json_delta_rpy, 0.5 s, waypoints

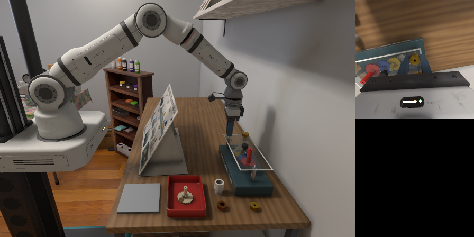R 708 80 928, -1 1 -100, 14 99 0, 26. Base. Camera 459 -706 1324, 4 92 -39, 100 -4 1

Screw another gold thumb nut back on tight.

{"arm": {"position": {"x": 0.0, "y": -0.2, "z": -6.5}, "rotation": {"roll": -0.1, "pitch": 0.0, "yaw": -0.2}, "grip": 0.00}, "base": {"forward": 0.2, "left": -0.1, "turn_left": 0.0}}
